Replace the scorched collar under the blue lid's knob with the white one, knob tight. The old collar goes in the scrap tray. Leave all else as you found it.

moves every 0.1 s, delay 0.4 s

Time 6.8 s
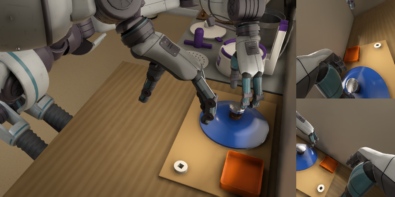C540 R512603364500600501592500462119t521486652i530630654m506630655e377543336 L566636415501600500493500600076t522490653i530394655m506393654e543606549

L499503499501531501500
L500501499501519501500
hold
L499500501501502500500
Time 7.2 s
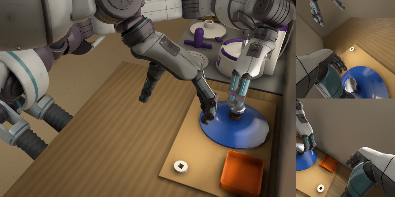C540 R512603364500600500592501461119t521486652i530630654m506630655e377543336 L566637415501600500556500583076t522490653i530394655m506393654e546614536

L499500501
hold
L500505499t500497500i500503500m500503500
L501513499t500496500i500505500m500505500
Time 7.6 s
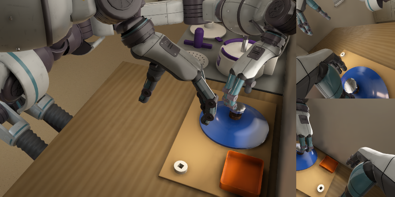C540 R512603363500600501592501462119t521486652i530630654m506630655e377543336 L566638415500600500574500567076t522490653i530394655m506393654e547616527

L501518499t500496500m500505500e500507503
L500518499t500496500i500505500m500505500e500506503
L500516500t500496500i500505500m500505500e500507503
L500514500t500496500i500505500m500505500e500507503
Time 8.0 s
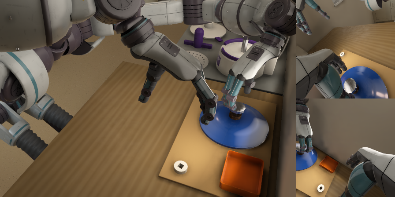C540 R512603363500600501592501461119t521486652i530630654m506630655e377543336 L566639415500600500574499567073t522489653i530395655m506395655e547617526

L500510500t500496500i500505500m500505500
Lt500496500i500505500m500505500
Lt500496500i500505500m500505500
L500500500t500496500i500505500m500505500
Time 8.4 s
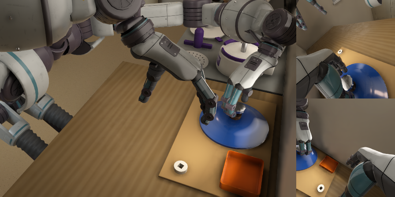C540 R512603363500600501592501462119t521486652i530630654m506630655e377543336 L566647415500600500574499567062t522484653i530402655m506401655e548620527

Lt500496500i500505500m500505500
Lt499496500i500505500m500505500
Lt499496500i500506500m500505500
Lt500495500i500501500m499500500
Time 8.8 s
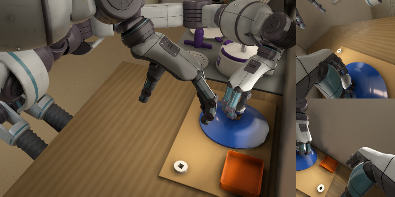C540 R512603363500600501592501462119t521486652i530630654m506630655e377543336 L566649415500600500574499567052t522479653i530408655m506407655e548621528

Lt500499500i500502500m500501500
Lt501490498i500507498m500504498
Lt501481496i500515497m500508498
Lt502473493i500520495m500511497
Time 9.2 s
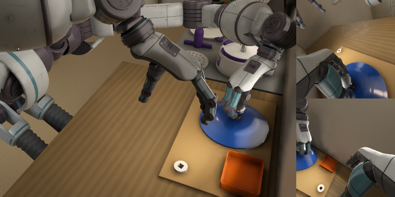C540 R512603363500600501592501461119t521486652i530630654m506630655e377543336 L566649415500600500574500567043t521475654i530412655m506412655e548621528

hold
Lt502473493i499519495m501511497
L501500500500499500500
L500500500500497500500
L500500500500493500500
L501500500500486500500
L501500500500476500500
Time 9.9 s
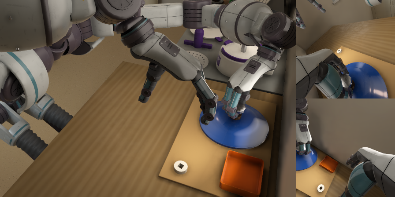C540 R512603363500600501592501462119t521486652i530630654m506630655e377543336 L566649415500600500574500567039t522473653i530414655m506413655e548621528

L501500499500467500500e495492532
L500500500499462500500
L500500500499460499500
L500500500499460500500e492481529
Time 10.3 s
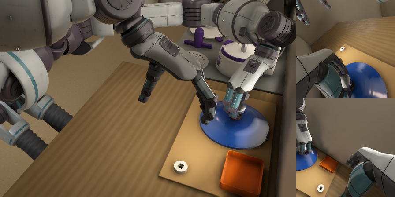C540 R512603364500600501592501462119t521486652i530630654m506630655e377543336 L566649415500600501563499578039t518473653i530415655m506412655e547621531

L500500500499462500500
L500500501499465500500
L500500501499468500500t505473493
L500500501500469500500e497483502
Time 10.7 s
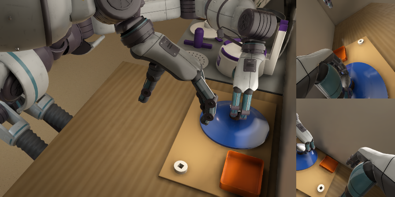C540 R512603363500600501592501461119t521486652i530630654m506630655e377543336 L566649414500600501512499599039t520473653i530414655m506413655e545617544

L500500501500470499500
L500500500500471499500
L500500500500470500500e500482489
L500500501500469500500
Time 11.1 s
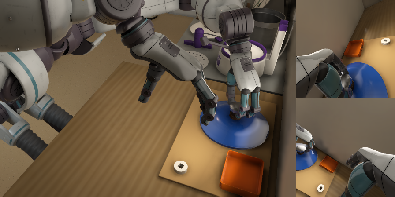C540 R512603363500600501592501461119t521486652i530630654m506630655e377543336 L566649414499600500462500593039t521473653i530414655m506413655e543610551

L499500500501467500500
L500500500501465500500
L500500500501462500500e502483468
L499500500501459500500
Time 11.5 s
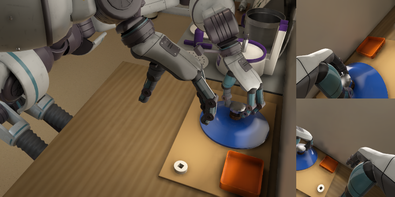C540 R512603364500600501592501462119t521486652i530630654m506630655e377543336 L566649413499600500426500567039t522473653i530414655m506413655e542603548

L499500500501457500500e501484457
L500500500501456500500
L499501500502454500500t501474493e496481450
L499501500502453500500e489467450
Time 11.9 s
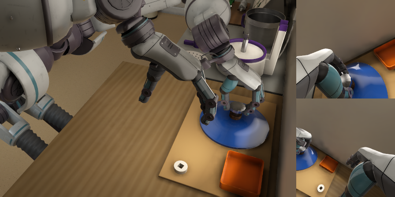C540 R512603364500600501592501462119t521486652i530630654m506630655e377543336 L566649413499600499402499520039t523473653i530414655m506413655e543597537

L499501500502453500500e484462451
L499501500501453500500e481463453
L499501501501452501500e480468454
L499501500501455501500e485483462
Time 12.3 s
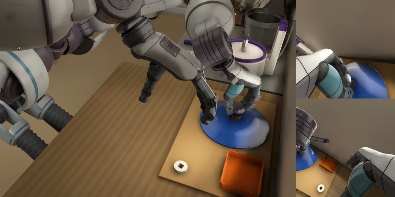C540 R512603364499600501592501461119t521486652i530630654m506630655e377543336 L567649414499600499411499455039t523473653i530414655m506413655e543591519

L499501500501462500500
L499500500501474500500
L499500500500487501500
hold
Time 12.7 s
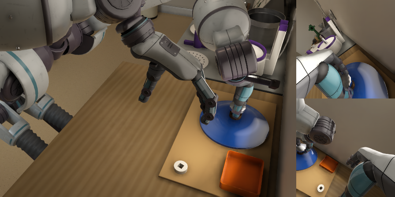C540 R512603364500600500592501462119t521486652i530630654m506630655e377543336 L567648414500600499462499408039t523473653i530414655m506413655e535575500

L498501499500500500500
hold
Lt500486498i500510498m500505499
Lt499500500i500501500m500501500
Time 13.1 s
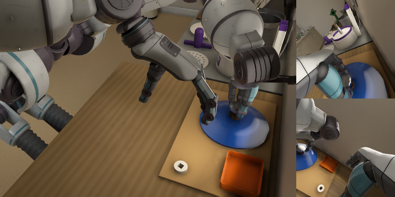C540 R512603364500600501592501462119t521486652i530630654m506630655e377543336 L567648414500600499493499400039t522473653i530414655m506413655e534576492

L499500499t500501500i500499500m500499500
L500500498500502500500
L500500497500506500500t500500499i500499500m500499500
L500500498500512500500t500501500m500499500e499495503
L500500499500520500500t500505500i500496500m500496500
L500500499500528500500t499506500i499492499m500492499e498489515
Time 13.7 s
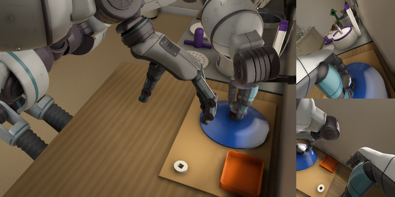C540 R512603364500600501592501462119t521486652i530630654m506630655e377543336 L567648414500600500492500400043t523475653i530412655m506412655e534576492

L500500499500537500500t499504500i499492499m500492499
L500499500500545500500i500496499m500496499e501490534
L499499500499551500500i500501500m501500500
L498499500499554500500i500502500m500502500e508506554
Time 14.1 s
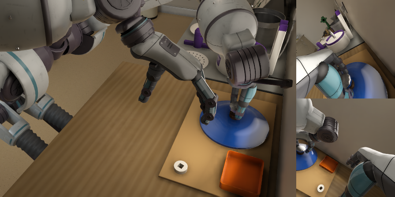C540 R512603363500600501592501462119t521486652i530630654m506630655e377543336 L567649413500600500469500405049t523477653i530408655m506408655e533575494

L498500500499554500500e516530561
L499500501499554500500e520550564
L500501502498552500500
L501500502498549500500
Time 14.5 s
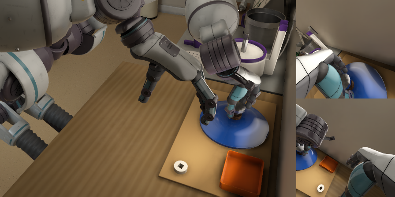C540 R512603363500600501592501462119t521486652i530630654m506630655e377543336 L567649413499600501421500438057t522480653i530403654m506403654e534571507

L499499501498546500500
L499499501498543500500
L500500502499540501500e499521529
L501500502499538501500
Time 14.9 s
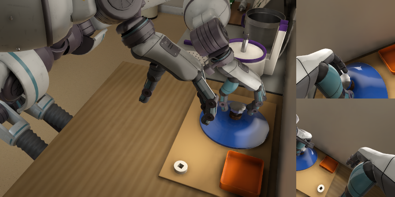C540 R512603364500600501592501462119t521486652i530630654m506630655e377543335 L567649413500600502403499523056t522480653i530404654m506404654e541586532

L501499501499537501500e501520513
L501500501499537501500
L501500501499537501500e504521501
L501500501499537502500
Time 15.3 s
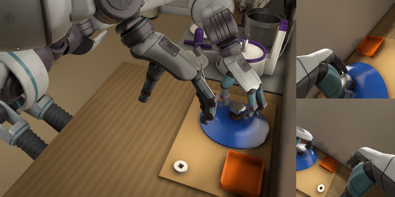C540 R512603364500600501592501462119t521486652i530630654m506630655e377543336 L566649413501600502436499577056t522480653i530404654m506404654e541596547

L501500501500538502500
L501502501500541501500
L501501500500543501500e510519466
L501501500501544501500
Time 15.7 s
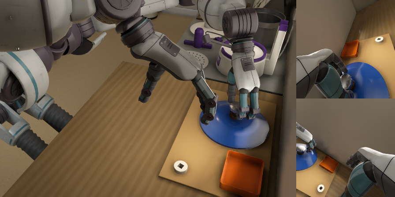C540 R512603363500600501592500462119t521486652i530630654m506630655e377543336 L566648414502600501486500599056t522480653i530404654m506404654e542604550

L500500500501543501500e508508454
L500499500501530501500
L500499500501512501500
hold
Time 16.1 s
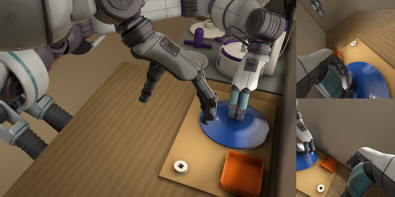C540 R512603364500600501592501461119t521486652i530630654m506630655e377543336 L566649414501600500546500589056t522480653i530404654m506404654e545614541

hold
L499500501t500499500
L498500501t500496500i500504500m500504500
Lt500495500i500505500
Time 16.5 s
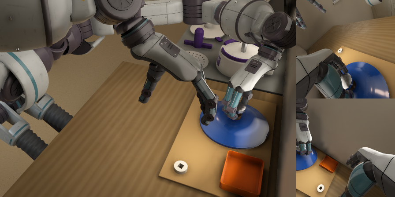C540 R512603363500600501592501461119t521486652i530630654m506630655e377543336 L566648414501600499574500567056t522480653i530404654m506404654e547617529

Lm500505500
Lt500496500i500504500m500504500
Li500504500m500504500
Lt500497500i500504500m500504500
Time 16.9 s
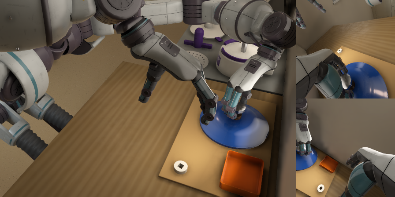C540 R512603363500600501592501462119t521486652i530630654m506630655e377543336 L566648415500600500574500567052t522478653i530406654m506406654e547617529

Lt499501500i500499500m500504500
Lt500492498i500505499m500502499
Lt501481496i500511497m500504498
Lt502472493i500517496m500507497
Lt502474494
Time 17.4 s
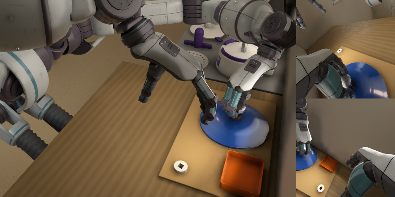C540 R512603363500600501592501461119t521486652i530630654m506630655e377543336 L566648415500600500574500567044t522475653i530411654m506412655e547617529

L500500500500499500500m501509498
L499500500500496500500t502475494
L499500500500489500500
L500500500500481500500e497495521
L500500500500472500500
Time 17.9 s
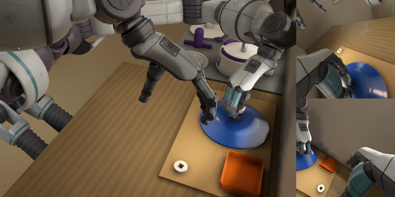C540 R512603364500600501592501462119t521486652i530630654m506630655e377543336 L566648415500600500574500567039t522472653i530413654m505412654e547617529

L500500500500466500500
L500500500499462500500e492487534
L500500500499460500500
L500500500499461500500e491478524
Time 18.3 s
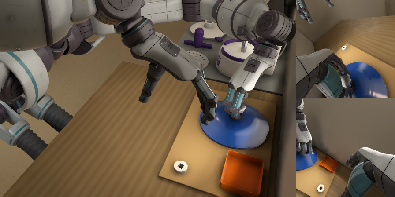C540 R512603363500600501592501462119t521486652i530630654m506630655e377543336 L566648415500600500562499578039t522472653i530413654m506412654e547616534

L500500500499464500500
L500500500499466499500
L500500500500468499500e494477504
L500500500500470500500
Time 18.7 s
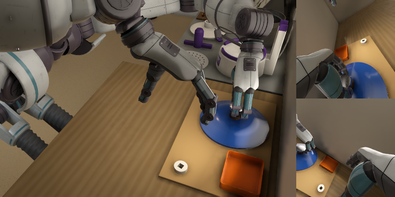C540 R512603363500600501592501461119t521486652i530630654m506630655e377543336 L566648414500600501505499600039t522472653i530413654m506412654e544610547

L500500500500471500500
L501500500500471500500e498482491
L501500500500470499500
L500500500501468499500
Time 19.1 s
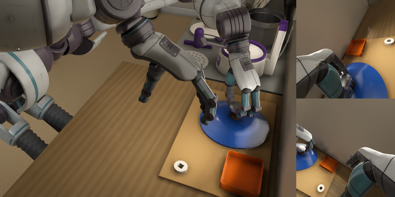C540 R512603363500600501592501461119t521486652i530630654m506630655e377543336 L566648414500600500457499590039t522472653i530413654m506412654e541601551

L501500500501466500500e500481475
L501500500501464500500
L500500500501461500500
L501501500501458500500e500483458
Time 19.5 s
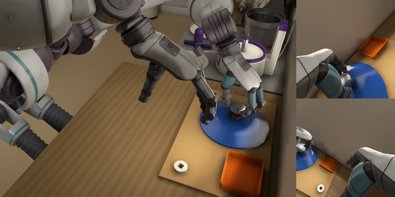C540 R512603363500600501592501462119t521486652i530630654m506630655e377543336 L566648414500600500422500563039t522472653i531413654m506412654e540593548

L501501501501456500500
L500501501501455500500e499490452
L501501501501454500500
L500501501502454500500e496494452
